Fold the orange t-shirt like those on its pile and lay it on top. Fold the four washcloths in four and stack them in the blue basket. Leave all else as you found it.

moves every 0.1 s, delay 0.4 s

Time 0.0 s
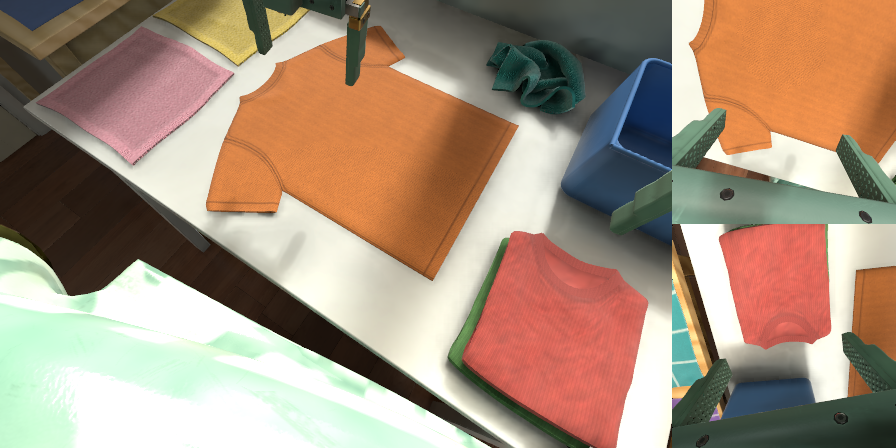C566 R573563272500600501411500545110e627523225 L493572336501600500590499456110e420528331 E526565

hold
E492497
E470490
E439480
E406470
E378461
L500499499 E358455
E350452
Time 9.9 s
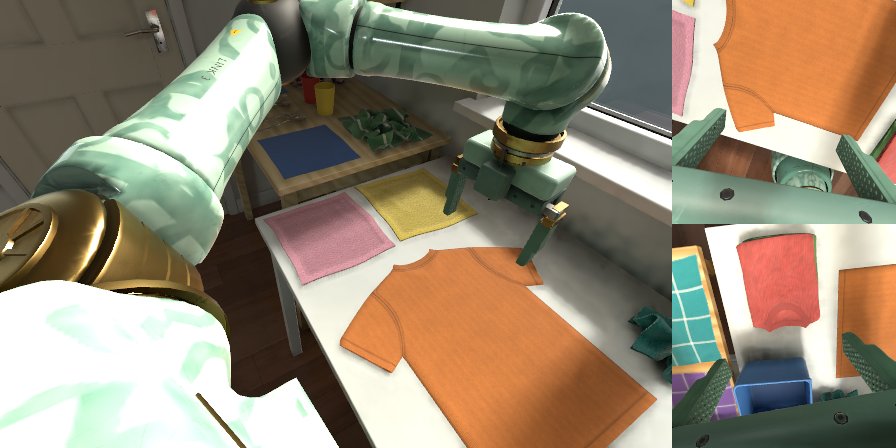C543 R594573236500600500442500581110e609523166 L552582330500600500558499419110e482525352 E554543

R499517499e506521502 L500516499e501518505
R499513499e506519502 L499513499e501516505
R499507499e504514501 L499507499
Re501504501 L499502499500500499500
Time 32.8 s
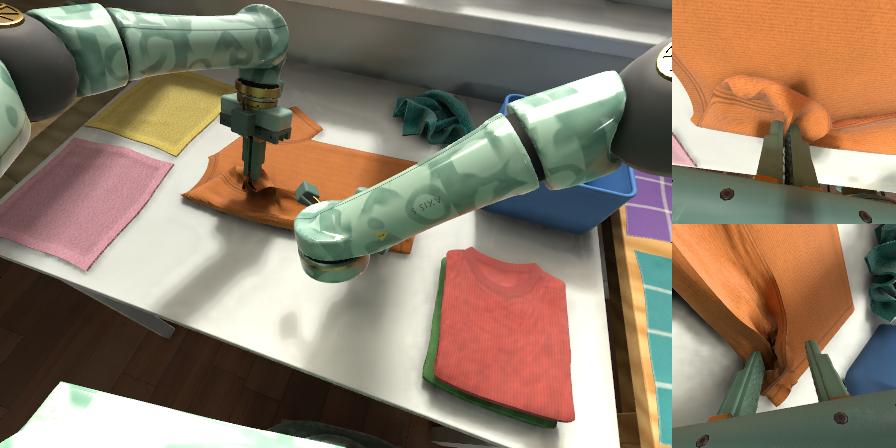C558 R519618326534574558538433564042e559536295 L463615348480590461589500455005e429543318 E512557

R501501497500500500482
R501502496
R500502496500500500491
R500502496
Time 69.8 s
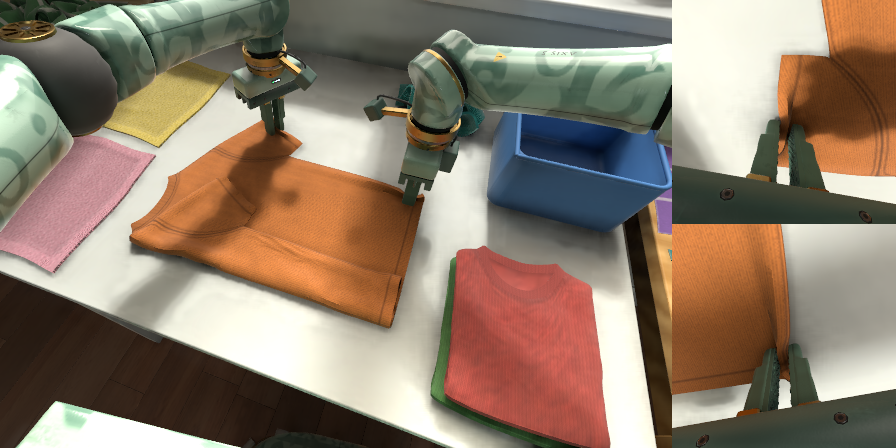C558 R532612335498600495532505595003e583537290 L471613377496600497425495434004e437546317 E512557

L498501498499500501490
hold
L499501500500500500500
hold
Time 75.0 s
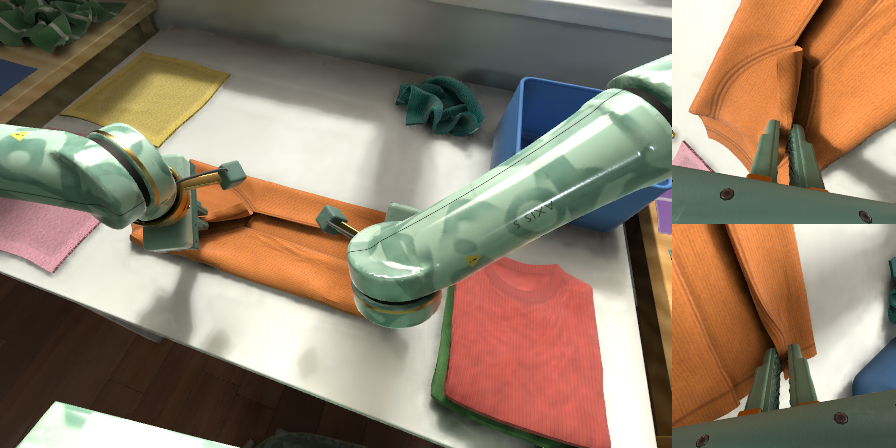C558 R524608312520579559526438574022e571524291 L450606319495592539511540409023e382539291 E512557

R498500495490500504500 L494504496491506499504
R499501494489500504500 L493503494490507499500
R498501493488500504500 L493503493490507499500
R497501492487500505500 L493503491489507500500
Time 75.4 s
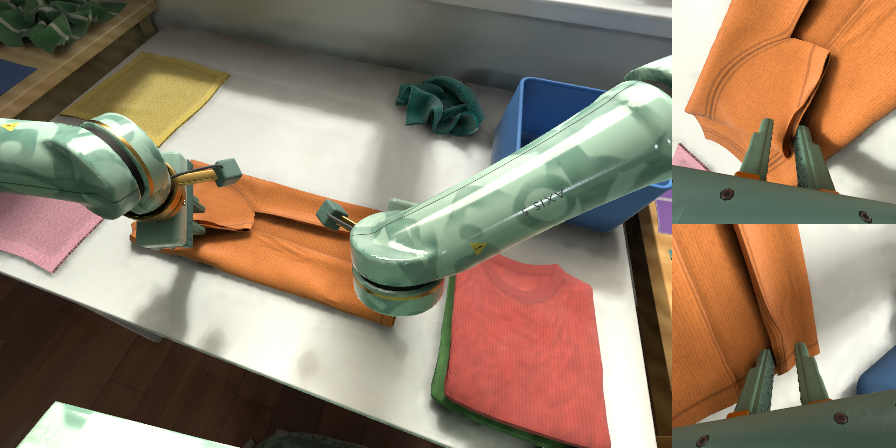C558 R523608311518584552527445579022e575524291 L448606318497594533507533406023e380539289 E512557

R497502492486500505500 L492504489488507501500
R498502492486500505500 L492503486487507501500
R498502491486500505500 L492501483487507501500
R497501488486500505500 L492500480486505501500e498495498
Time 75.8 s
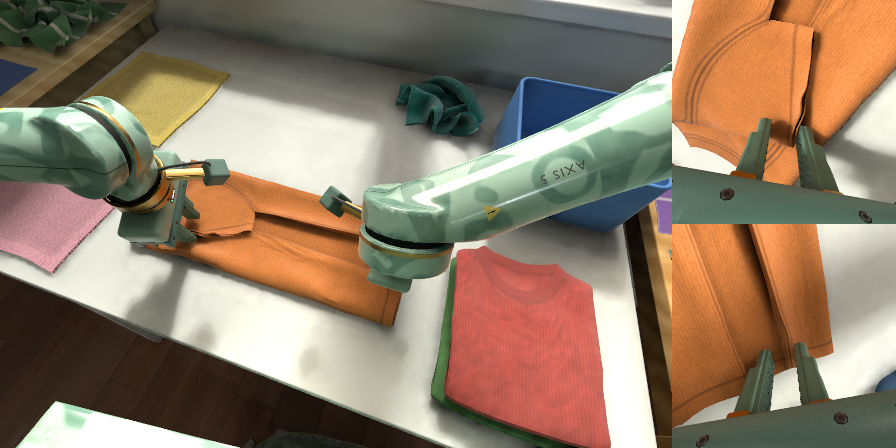C558 R522608308512593536530462588022e581527289 L445608315500598519497519402027e377538285 E512557

R496500486487500504503 L493499478486503501500
R496497487489500504500 L495497483489502502500
R496493489491500503505 L497494489493502501503
R497485492494500502500 L501486496
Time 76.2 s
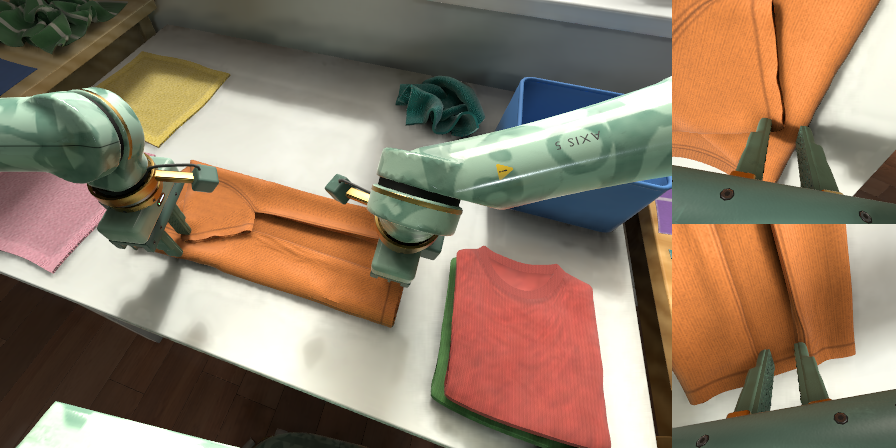C558 R522609305506598518532481593022e585530288 L442609310500600502487502401027e376538284 E512557

R499477495496500501500 L503477499500500500500
R500471498 L505471501
R500471499499500500500 L505472501501500500500
R500482499499500500500 L503483501501500500500
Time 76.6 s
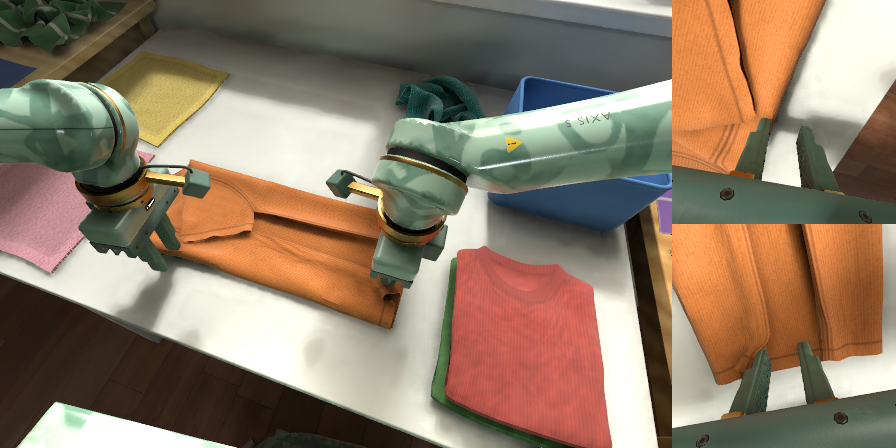C558 R520607299501600503532497595028e588532287 L440607303498599488484488402030e375536283 E512557

R500494499499500500503
L501499500
hold
hold
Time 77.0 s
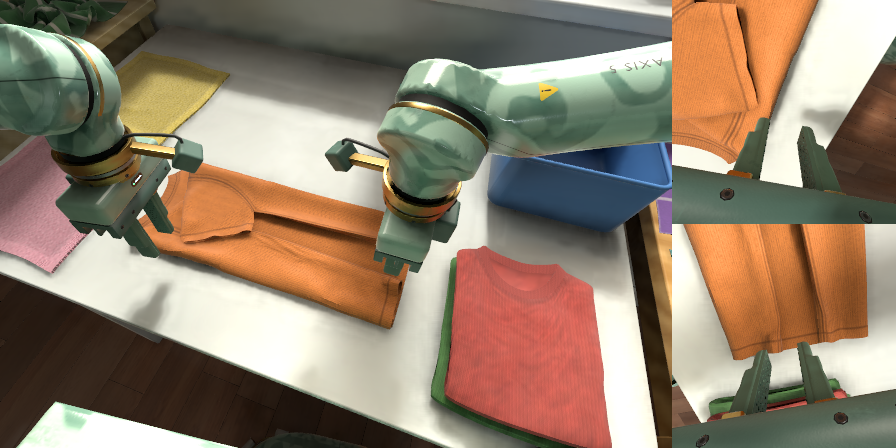C558 R520596299500600500532500595028e589526286 L442596304498599490485489402030e376532283 E512557

hold
B500504498
B500514492
B501527483
B501539476
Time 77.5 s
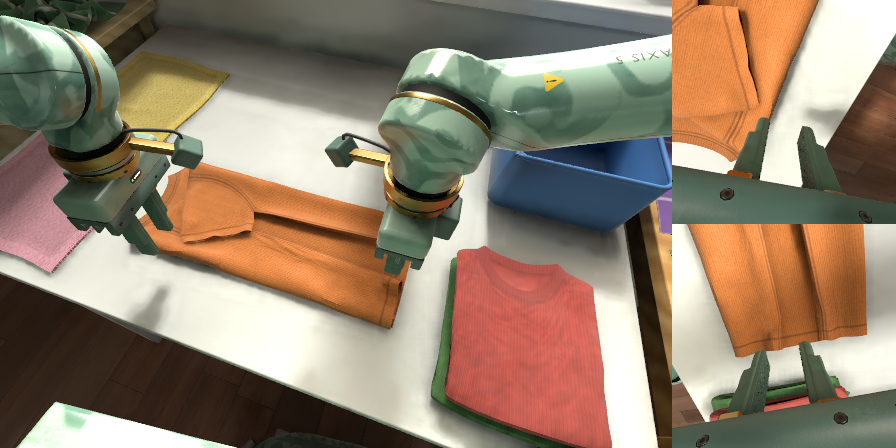C558 R520595298500600500532501595031e589525286 L442595304498599490485490402030e376532284 E512557

B501546472
B502548471
B502543473
B501533479
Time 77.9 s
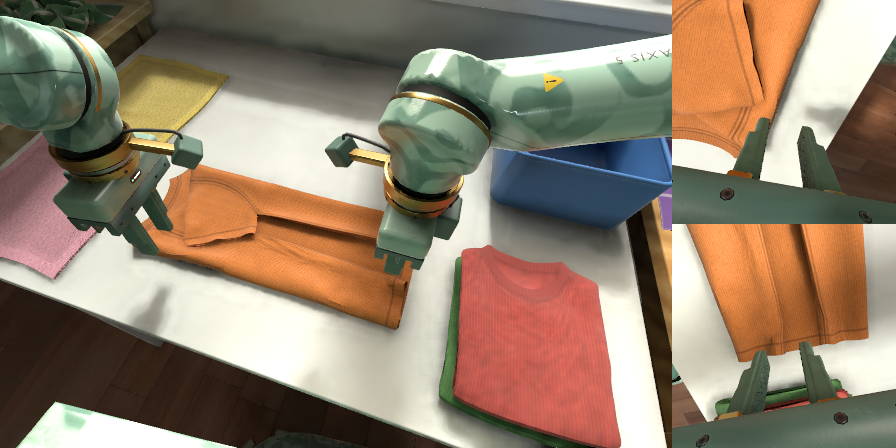C558 R520595299500600500532500595031e589525286 L442595304498599490485490402030e375532284 E512557

L501499499 B500520488
R501499499
hold
hold
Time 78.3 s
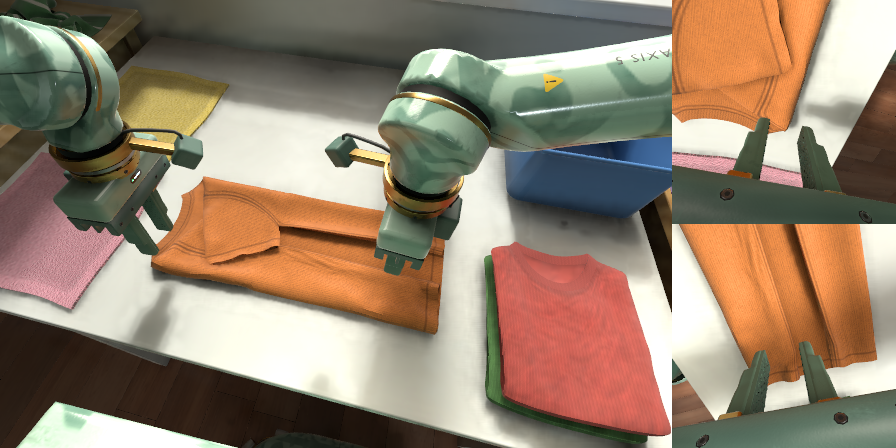C558 R520595298500600500532500595031e590525286 L442595304498599490485489402030e376532284 E512557

hold
hold
R501499498500496500500 L506498502500504500503
R501499497500493500500 L513496505501507499500
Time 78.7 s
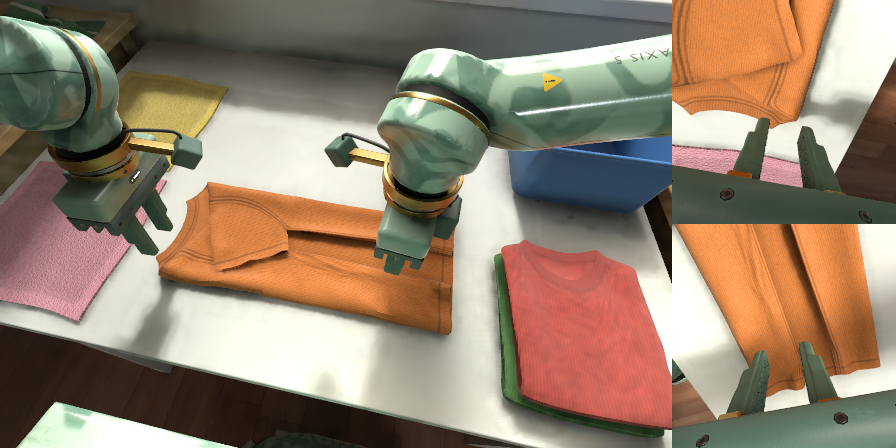C558 R520595299500600500532500595031e589525286 L442595304498599490485489402030e376532283 E512557

R502499497501491500500 L517495507501509499500
R502499496501489500503 L518494508501511499500
R502498495500488499500 L520494508501512499500
R502498495500487499500 L523494508501513499504
